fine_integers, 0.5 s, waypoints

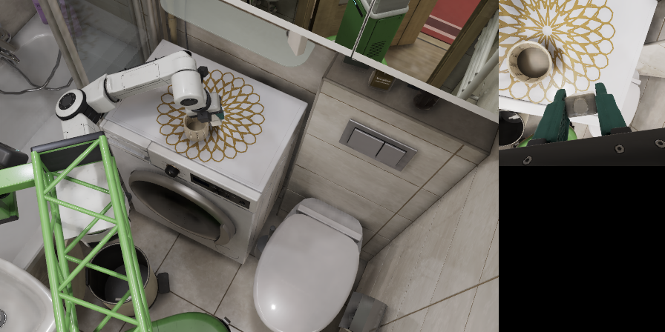R 627 -353 1051, 13 -35 -93, -25 -92 31, 35. Camera -109 -149 2324, 39 -18 -90, -30 -95 6
62712,-35281,105147,27730,-3165,2412,3457

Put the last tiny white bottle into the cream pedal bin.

51605,-24726,93698,28221,2963,-2936,2472
